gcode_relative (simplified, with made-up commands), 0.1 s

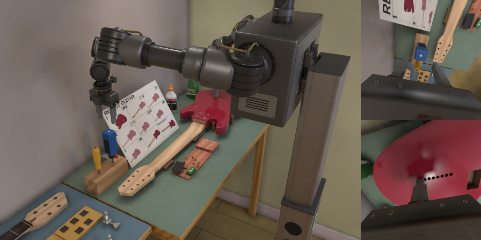R 524 -579 90, 0 0 -100, -100 1 0, 0. L 635 208 286, 0 0 -100, -100 2 0, 60. Base. Camera -228 1084 951, 45 -75 -49, -86 -51 -1

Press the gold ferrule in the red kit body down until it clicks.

T1 G91 G1 X-2.7 Y12.8 Z5.1
